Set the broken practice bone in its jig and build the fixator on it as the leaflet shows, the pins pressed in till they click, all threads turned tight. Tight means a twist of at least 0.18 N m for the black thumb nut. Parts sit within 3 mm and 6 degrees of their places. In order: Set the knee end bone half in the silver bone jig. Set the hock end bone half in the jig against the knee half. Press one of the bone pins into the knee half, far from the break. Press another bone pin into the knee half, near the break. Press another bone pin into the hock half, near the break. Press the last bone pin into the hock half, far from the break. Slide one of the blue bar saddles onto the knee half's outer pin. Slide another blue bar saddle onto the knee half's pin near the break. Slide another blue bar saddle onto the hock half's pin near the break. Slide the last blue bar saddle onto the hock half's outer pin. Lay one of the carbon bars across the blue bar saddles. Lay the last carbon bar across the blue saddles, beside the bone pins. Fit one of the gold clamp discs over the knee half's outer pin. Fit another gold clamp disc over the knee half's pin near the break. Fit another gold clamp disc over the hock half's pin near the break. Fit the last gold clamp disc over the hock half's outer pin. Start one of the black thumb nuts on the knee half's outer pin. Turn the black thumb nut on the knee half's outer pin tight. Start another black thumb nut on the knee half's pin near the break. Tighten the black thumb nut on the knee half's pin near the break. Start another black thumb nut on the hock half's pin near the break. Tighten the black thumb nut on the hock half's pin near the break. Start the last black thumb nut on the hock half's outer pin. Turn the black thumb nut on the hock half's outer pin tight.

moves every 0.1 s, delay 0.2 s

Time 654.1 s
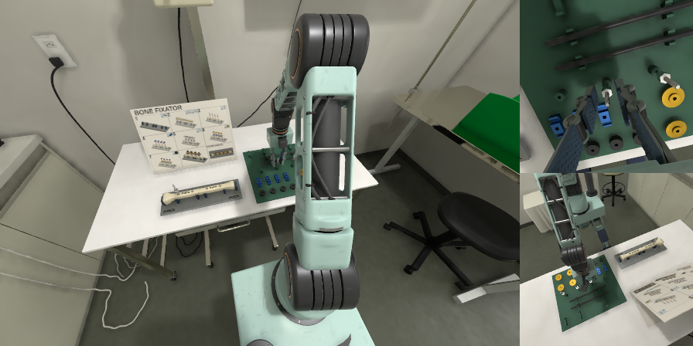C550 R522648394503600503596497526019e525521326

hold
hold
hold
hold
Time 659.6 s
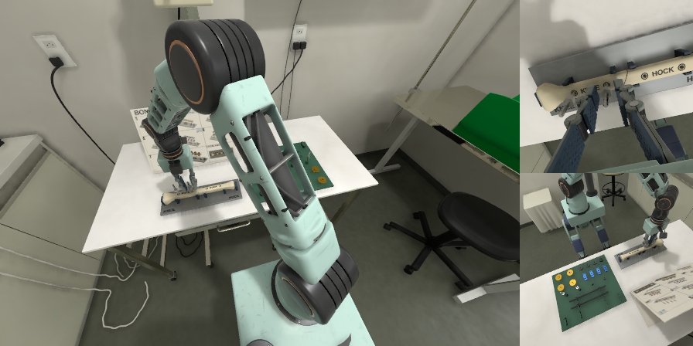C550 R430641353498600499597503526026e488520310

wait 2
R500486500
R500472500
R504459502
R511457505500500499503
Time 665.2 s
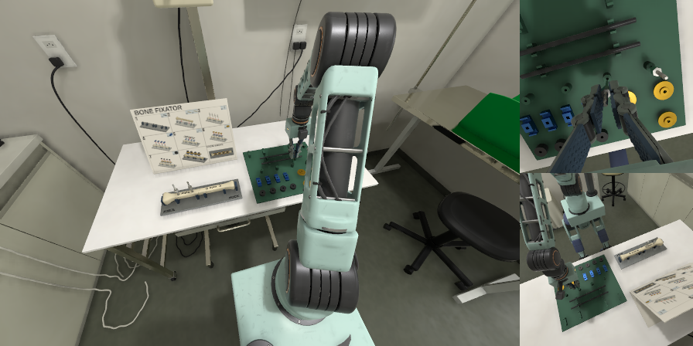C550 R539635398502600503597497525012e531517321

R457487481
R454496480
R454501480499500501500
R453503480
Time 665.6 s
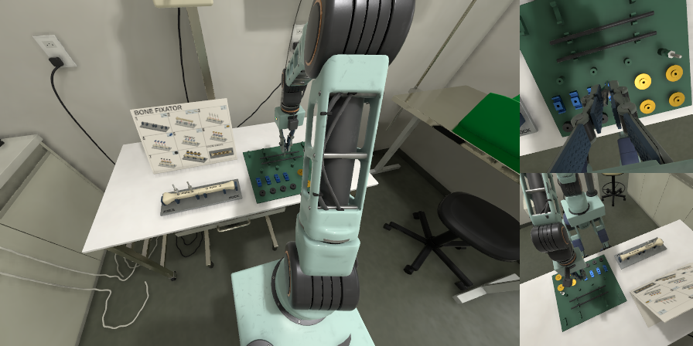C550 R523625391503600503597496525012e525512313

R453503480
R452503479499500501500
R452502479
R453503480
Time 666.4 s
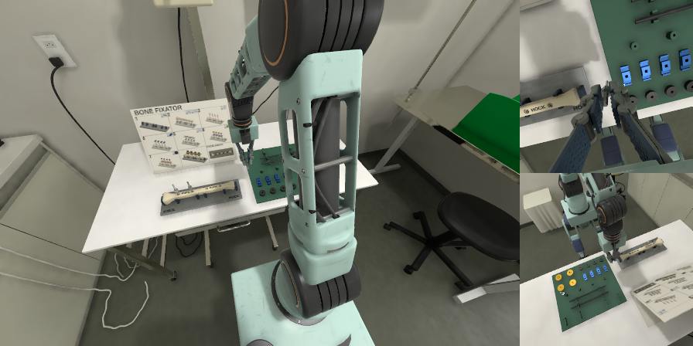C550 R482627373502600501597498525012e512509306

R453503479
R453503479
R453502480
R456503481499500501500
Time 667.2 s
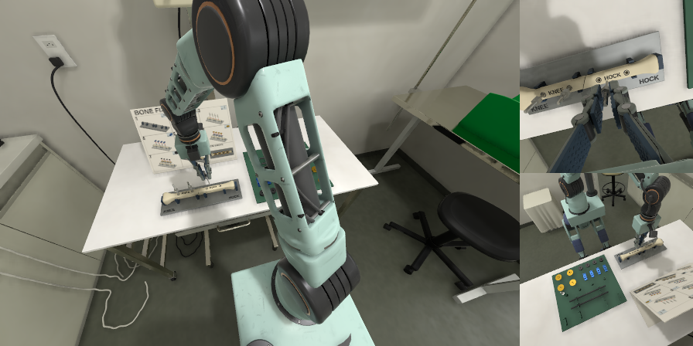C550 R445631357502600500597499525012e497514306

hold
hold
hold
R501503500500500502500
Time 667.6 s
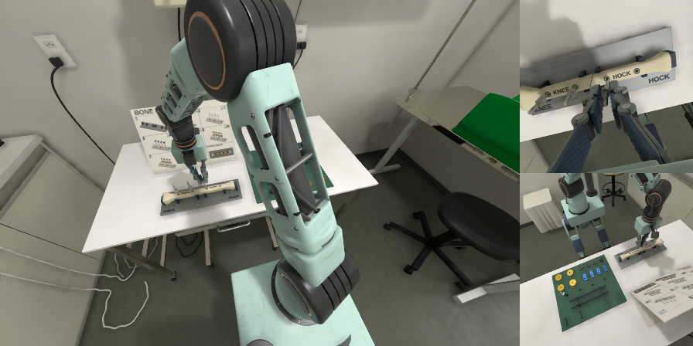C550 R444633356501600500597499525012e496514307

R502506501499500504500
R501507501499500504500
R500507500
R500507499
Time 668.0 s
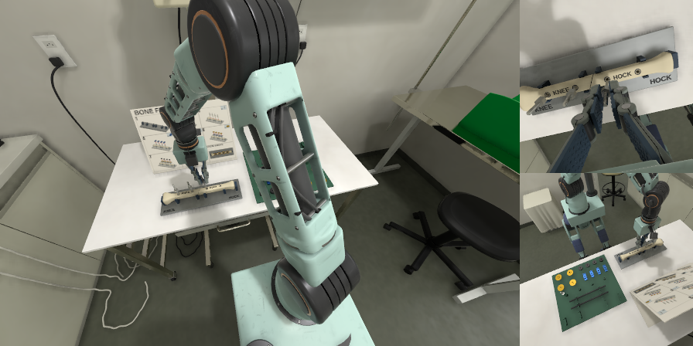C550 R444635357497600499597503525012e497514308

R500507499
R500509500
R500511499
R500513499
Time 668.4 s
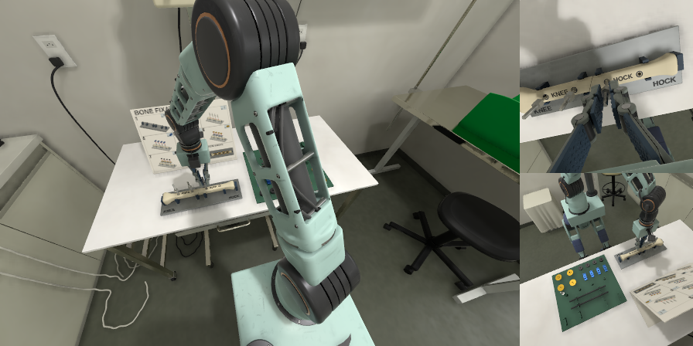C550 R444638356496600499597504525012e497515309

R501512499
R501514499
R500514499
R500510499
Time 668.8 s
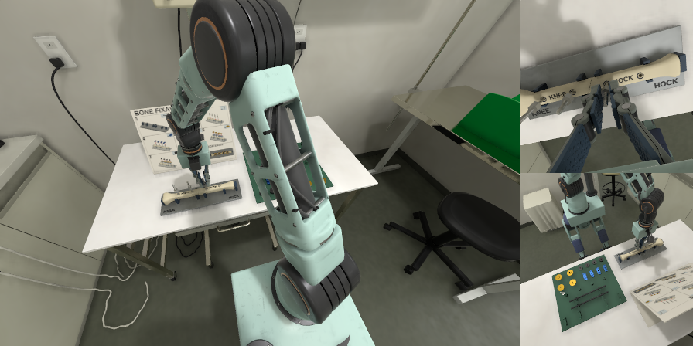C550 R444641357496600500597504525012e496516310

hold
hold
R500506499
R500502500499499499514
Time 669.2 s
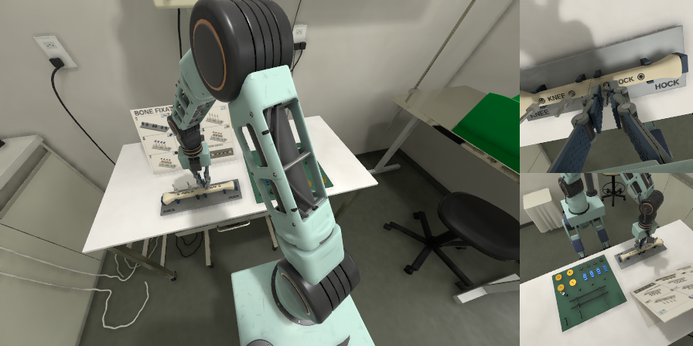C550 R444641357496600500597504525012e495516310

R500501500
R499500500500500500500
hold
R500499500
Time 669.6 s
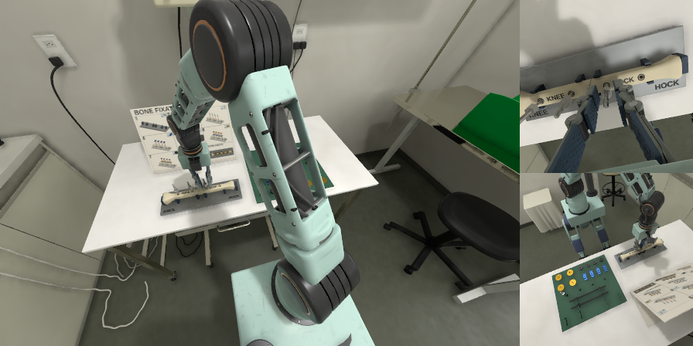C550 R444641356497600499597503526026e496516310

hold
hold
R500487500
R501472501
R505460503
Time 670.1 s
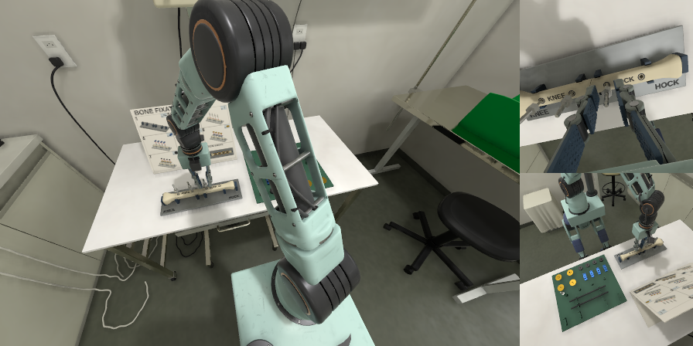C550 R444639356497600499597503526026e497516309

R512457505500500500503
R525463510
R537475515
R545489519
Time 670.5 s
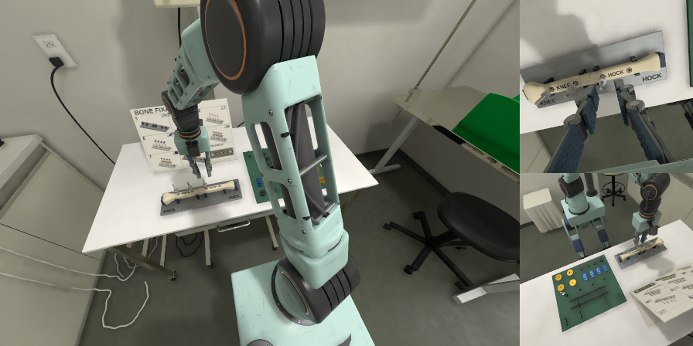C550 R450622359496600500597504526029e504510302

R547498519500500499500
R548503519
R548504520500500499500
R548505520
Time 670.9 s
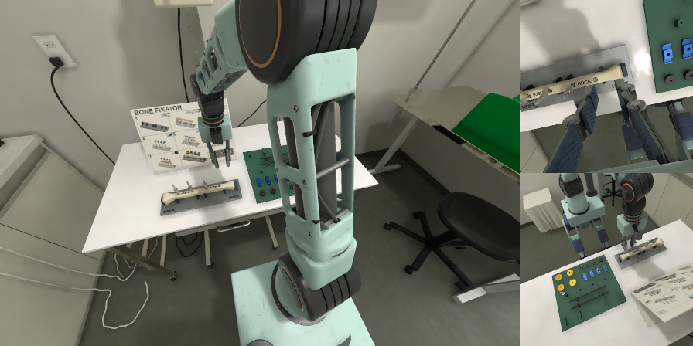C550 R470619367497600499597503526029e512507301

R547505519500500499500
R547504519
R547504519
R547504519500500498500
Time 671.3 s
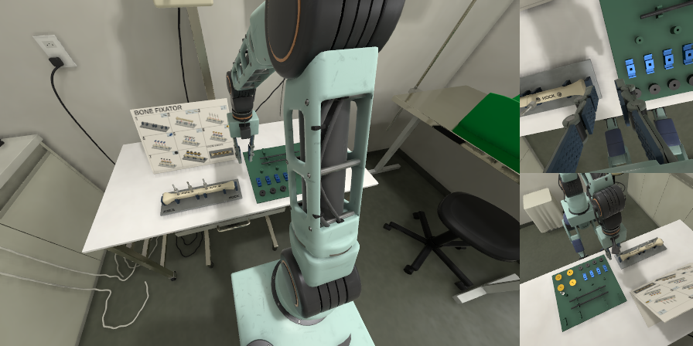C550 R491621376497600499596503526029e517508304

R548504520
R546505519
R547504519
R547504519501500499500
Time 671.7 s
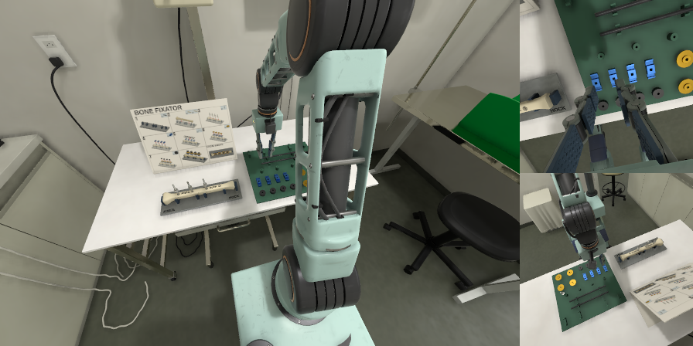C550 R511623384499600499597502526029e523510309

R548504520
R547505519
R548505519
R547504519
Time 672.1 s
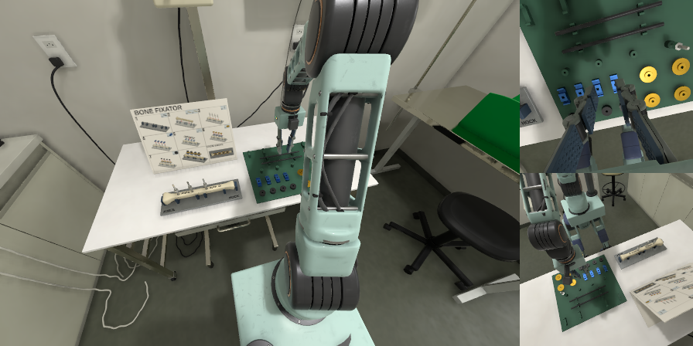C550 R532625393499600499597501526029e529514316

R547504519
R547507519500501498500
R541511517
R528516512501500499500
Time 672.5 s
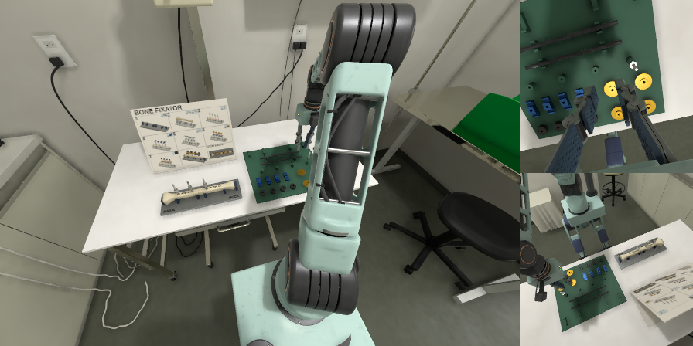C550 R552627401500600499597501526029e537520324

R514518506
R505514502
R500509500
hold
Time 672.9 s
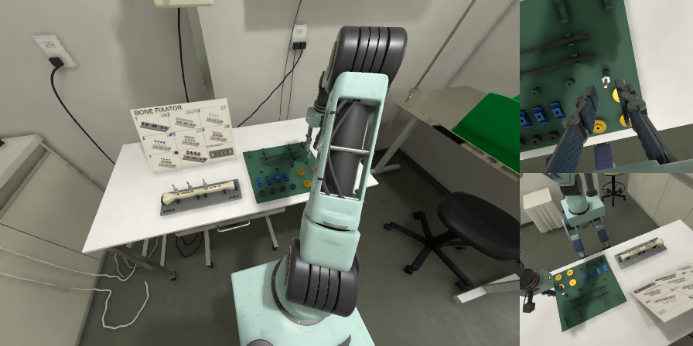C550 R561634405500600500597500526029e541525329

hold
hold
R499512499501500499500
R498524498502500498500
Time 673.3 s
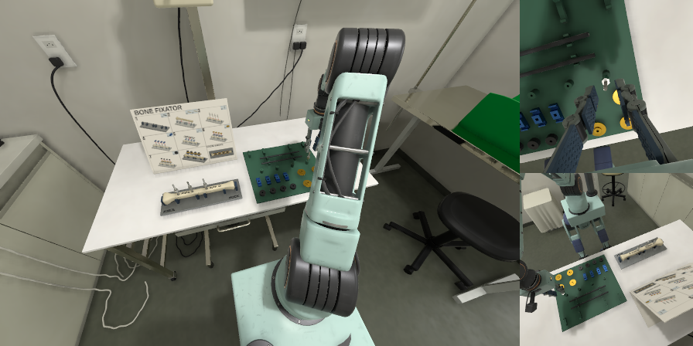C550 R561635405500600500597500526029e541525329

R499527499502500498500
R500524500
R500517500
R500509500
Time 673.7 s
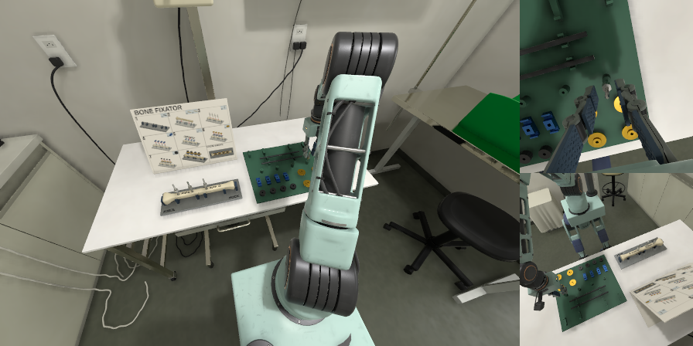C550 R560645404503600502597497526029e540528331

R500503500
hold
R500500500500500500471
hold
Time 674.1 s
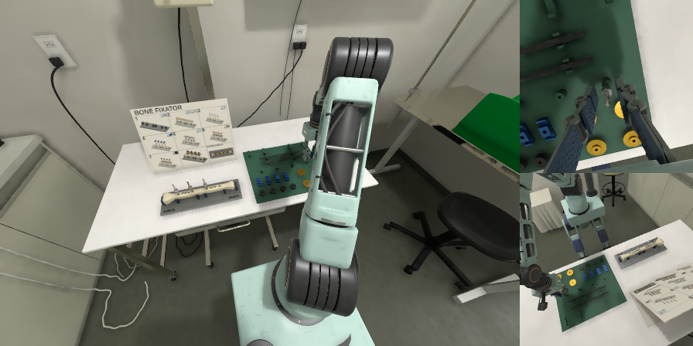C550 R560648404503600502597497526029e540529332

R500500500
hold
hold
hold
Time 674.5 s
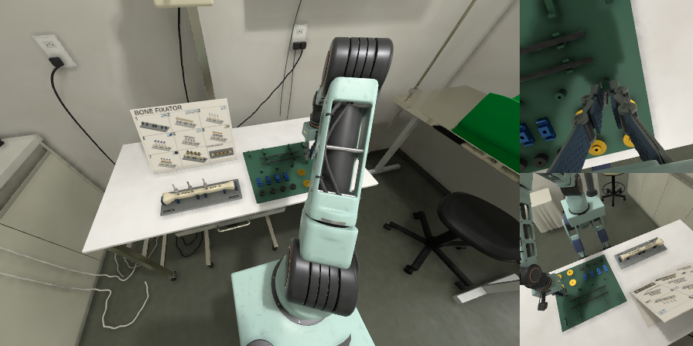C550 R560648404503600502597497526012e540529332

hold
hold
R500486500
R499470500
R494458498
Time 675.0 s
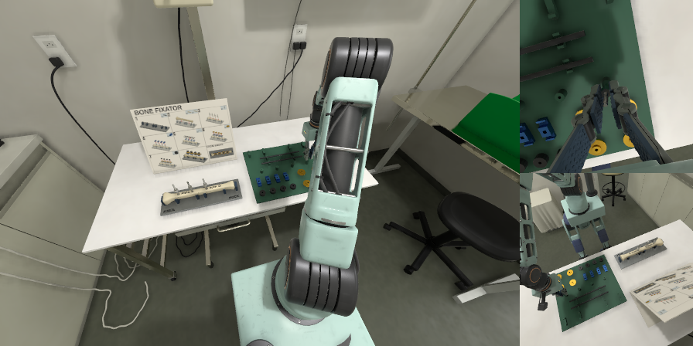C550 R560647404503600502597497526012e540528331

R486455494
R472462488
R460475483
R454489480
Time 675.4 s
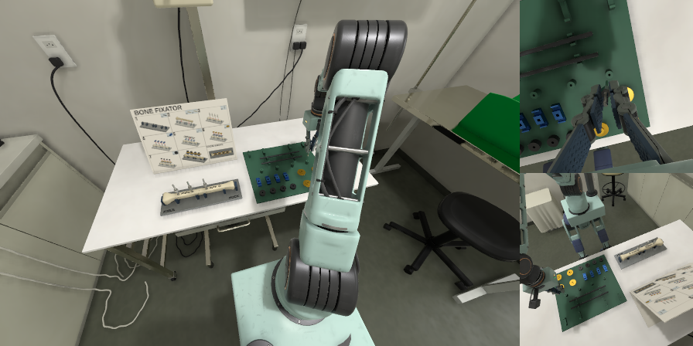C550 R556630402503600503597496525012e536519323

R452498480499500501500
R451502480
R450503479
R451502479
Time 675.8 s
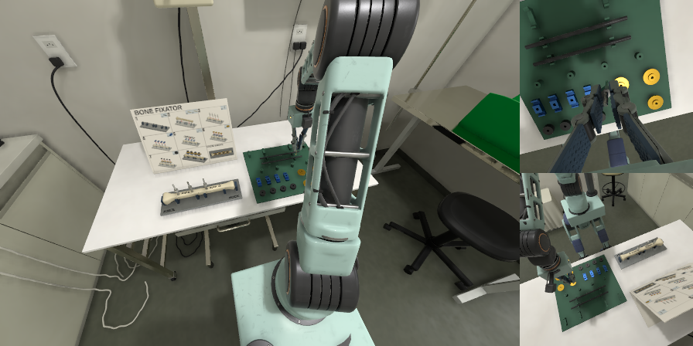C550 R536625394503600503597497526012e528513314

R451502479499500501500
R451503479
R451503480
R450502479
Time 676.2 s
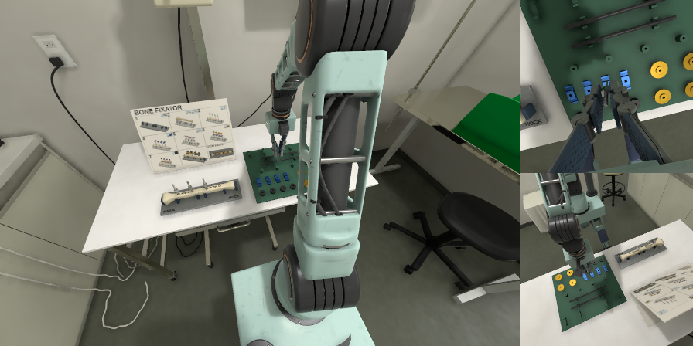C550 R514626384502600502597497526012e521510309

R451502479499500501500
R450502479
R451503480
R451503480
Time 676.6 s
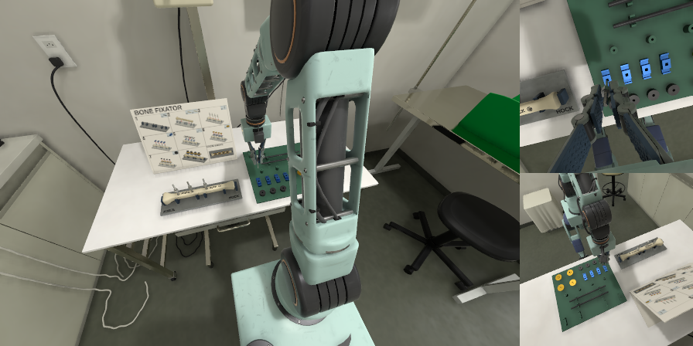C550 R493628375502600501597498525012e514509305

R451503479499500501500
R451502479
R453503480e487504501
R464507485
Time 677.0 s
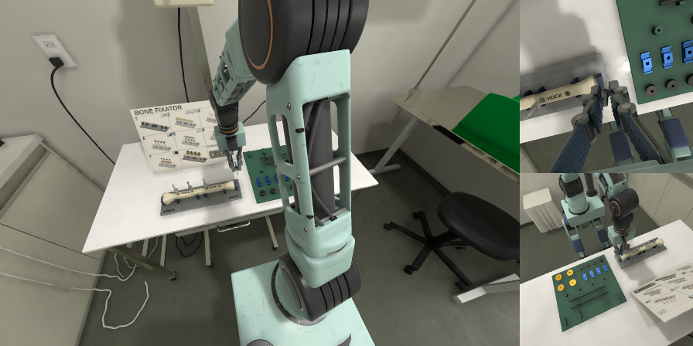C550 R471629366502600501597498525012e507509304

R478510491
R488509495
R496507498
hold
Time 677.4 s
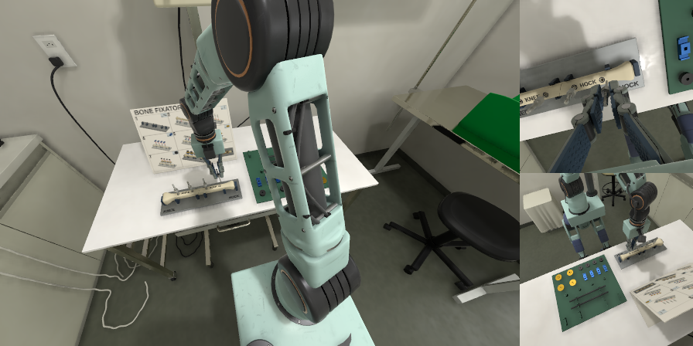C550 R458632360502600500597498525012e503511305

R501501500
hold
hold
R500503500499499502500
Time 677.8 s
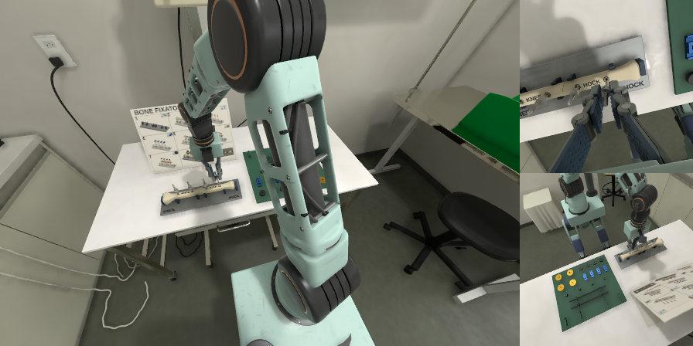C550 R457633360501600500597499525012e502512306

R500506500499499504500
R501507501
R501506500
R500507499
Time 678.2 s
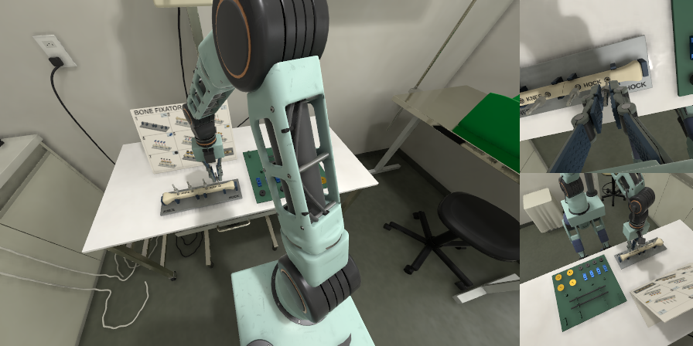C550 R457635360498600499596503526012e503512307

R500508500
R500510500
R501511500
R501513499
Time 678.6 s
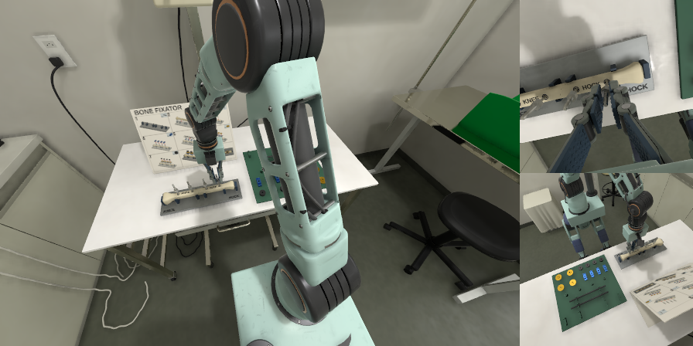C550 R457638360498600499596502526012e502513308

R501512499
R500513499499500500500
R500512499
R500510499
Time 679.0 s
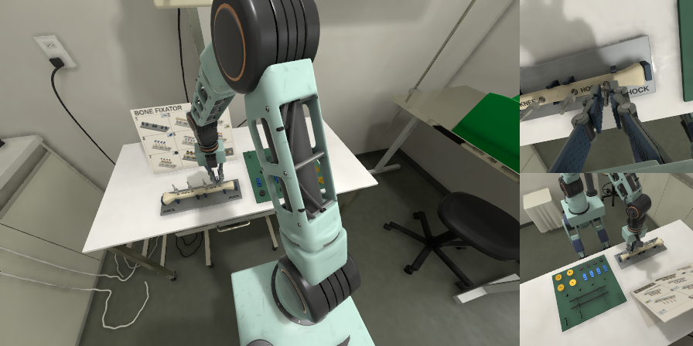C550 R457641360497600500596503526012e502514310

hold
hold
R500506500
R500502500499500500514
R500501500
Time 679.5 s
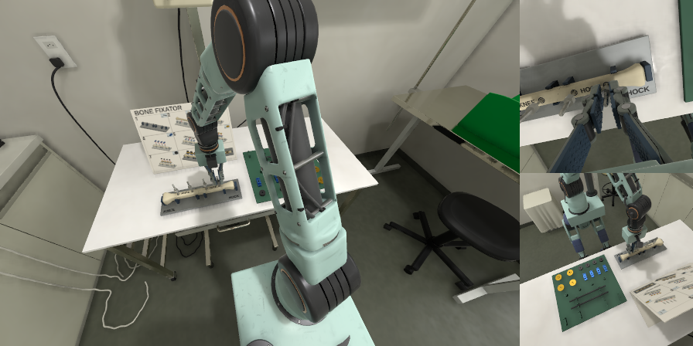C550 R457641360497600500596503526012e502514310

hold
hold
hold
R500486500
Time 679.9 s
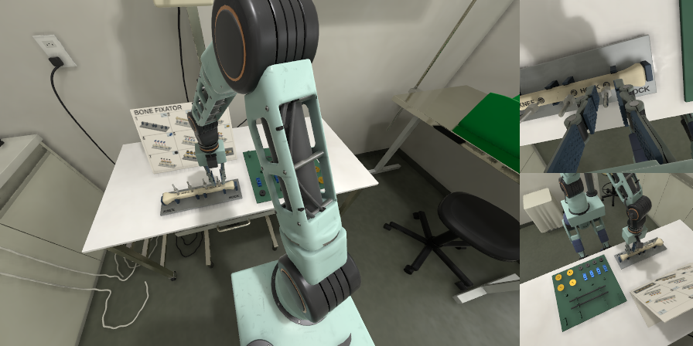C550 R457641360497600499596503526026e502514310

R500472500
R504461502
R510462504500500500505
R524480508500500499500
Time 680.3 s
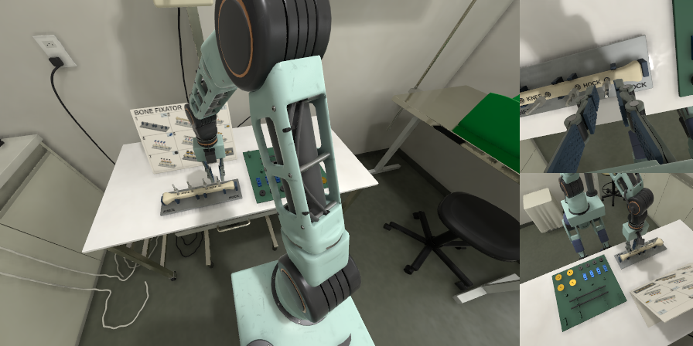C550 R458631360497600499596503526026e505510305

R537505511
R544520514500501499500
R544523513500500499500
R543524512501500498500
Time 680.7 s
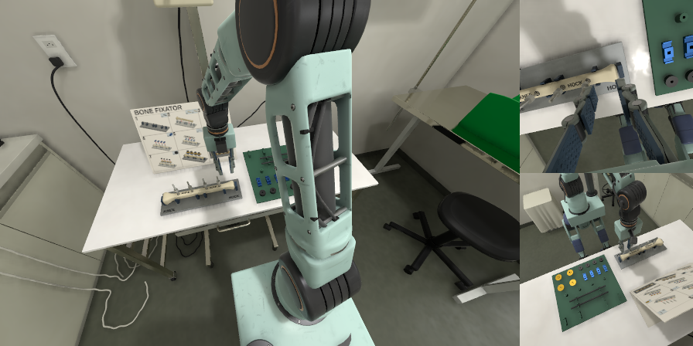C550 R472629365498600499597502526031e511509304

R543524513
R542524513
R539522512500500499500
R528520508
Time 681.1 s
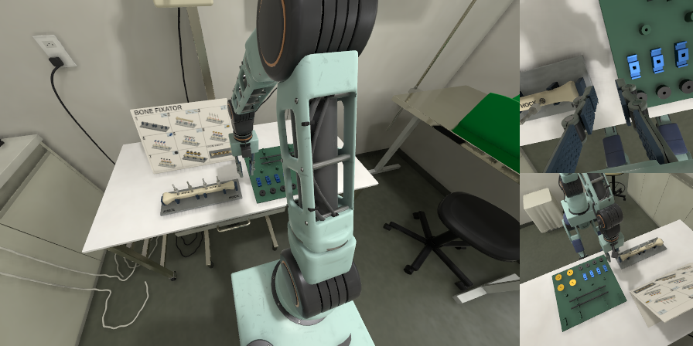C550 R491640370499600500597501526031e515511310

R517518505
R507513502
R502508500
hold
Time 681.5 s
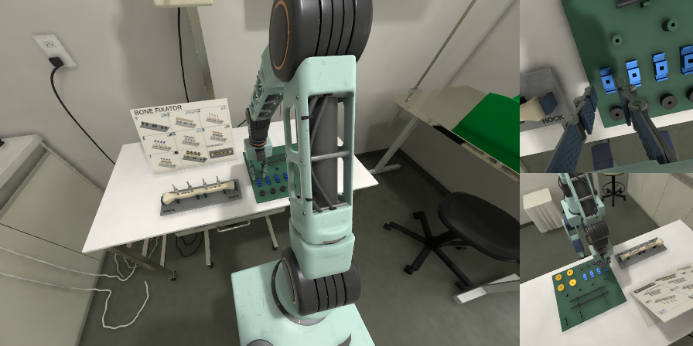C550 R499647373500600499597500526031e517514315

R499501500
hold
hold
R500509500
R500517500
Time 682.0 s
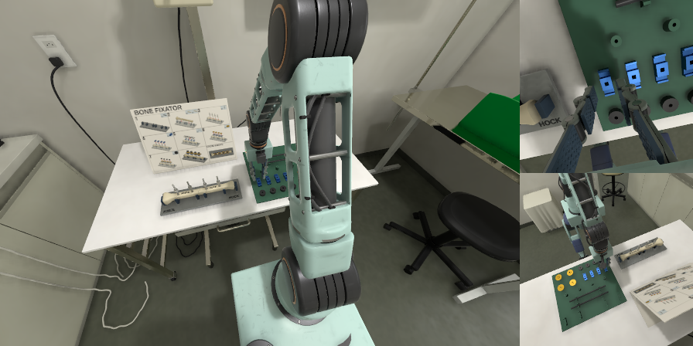C550 R499648373500600500597500526031e517514316

R500518500500501499500
R500515500
R500510500501500500500
R500507500
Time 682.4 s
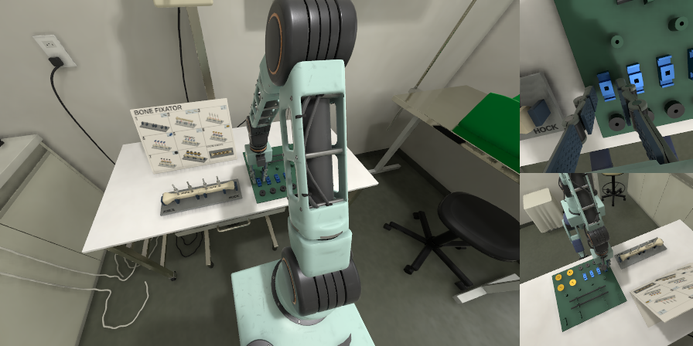C550 R499654373501600500597499525031e515517320

hold
hold
R500500500500500500469
hold
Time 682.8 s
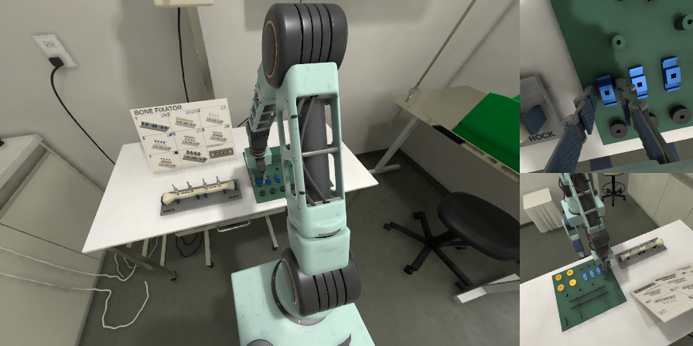C550 R499657373501600500597499525031e515518321

hold
hold
hold
hold
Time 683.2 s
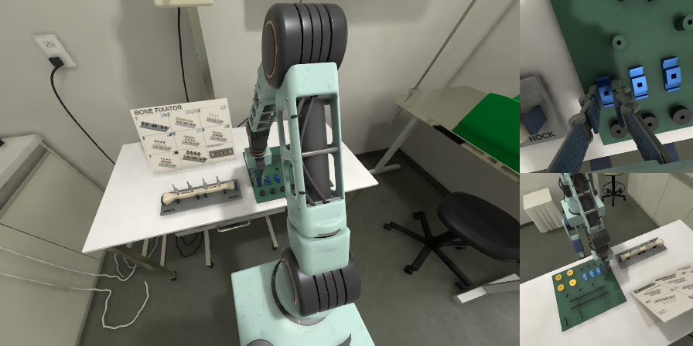C550 R499657373501600500597499525018e515518321

hold
hold
R500487500
R500472500
R499459500
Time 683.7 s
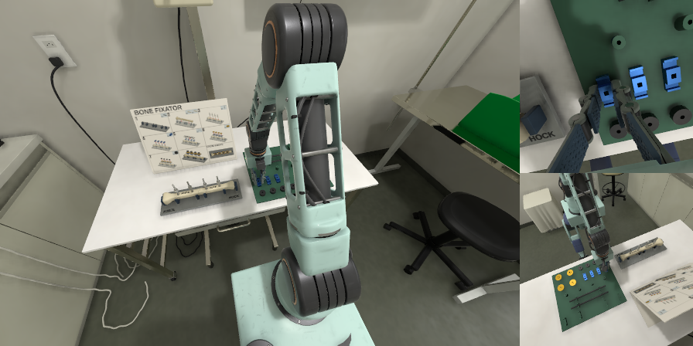C550 R499655373501600500597499525018e515517319

R495455499
R485455496
R474460493
R463471490
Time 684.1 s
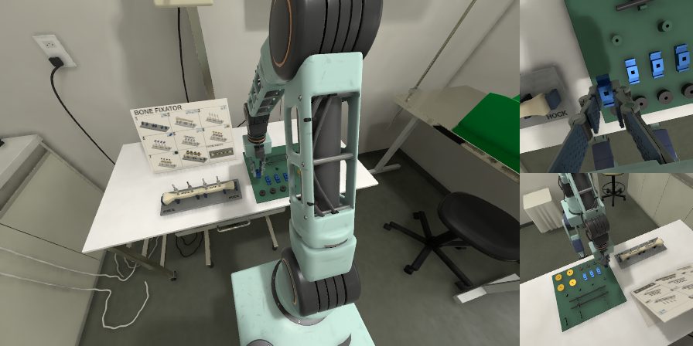C550 R496636372500600501597499525018e517510308

R456481488
R453490487
R451493487
R451495486
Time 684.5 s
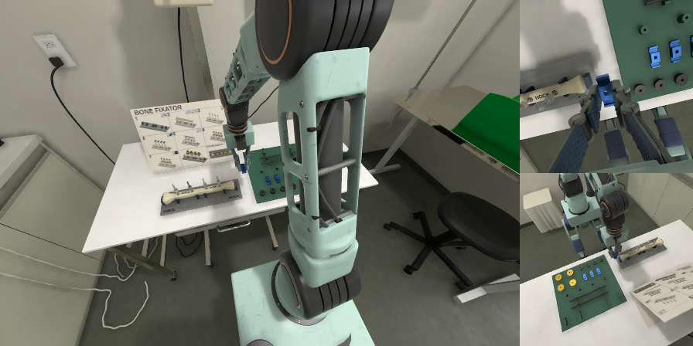C550 R478627367501600501597499525018e512508303

R451495486
R452495486
R452494487
R451494486
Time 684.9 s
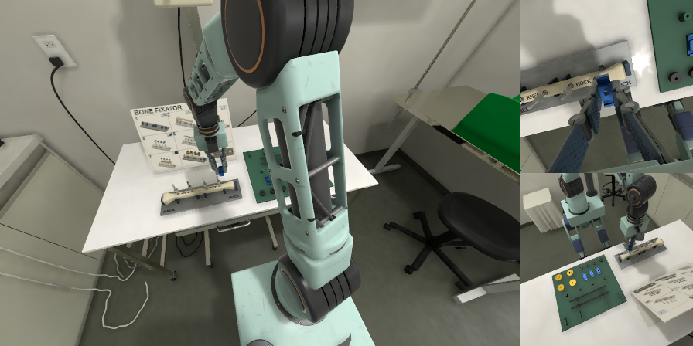C550 R457624361501600500597499525018e505510303

R452494487
R452495486
R451495486
R452497487
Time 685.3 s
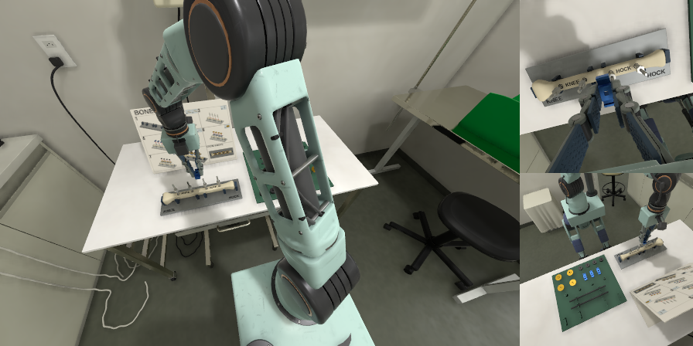C550 R436622355501600500597499525018e495513304

R456501488
R470510491
R485516496
R496514499
